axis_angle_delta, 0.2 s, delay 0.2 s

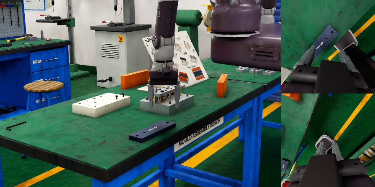R 330 -453 179, 1 0 -100, -63 -78 -1, 26. L 418 55 102, -1 0 -100, -79 -61 1, 80. Base. Camera -509 1065 487, 70 -67 -25, -70 -72 -2

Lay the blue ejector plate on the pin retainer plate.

right position: 0.0 0.0 0.0; rotation: -0.12 0.99 -0.06 0.1
left position: 1.6 3.7 -2.8; rotation: 0.01 0.00 -1.00 27.3
base: 0.0 0.0 0.0
